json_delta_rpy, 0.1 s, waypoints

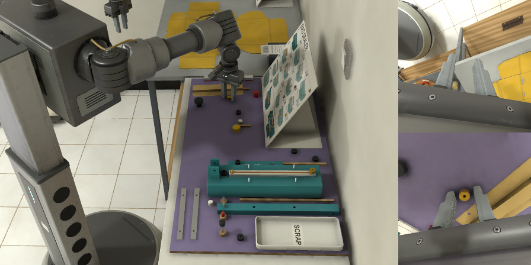R 608 -176 829, 0 0 -100, -20 98 0, 30. L 511 340 985, 0 0 -100, 99 11 0, 28. Base. Camera -509 -1239 1973, 51 57 -65, 71 -70 -6

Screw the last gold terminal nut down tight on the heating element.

{"right": {"position": {"x": 0.0, "y": 0.0, "z": -2.0}, "rotation": {"roll": -0.4, "pitch": -0.4, "yaw": 0.5}}, "left": {"position": {"x": -0.3, "y": 0.8, "z": -0.1}, "rotation": {"roll": -0.4, "pitch": -0.1, "yaw": 0.7}}}
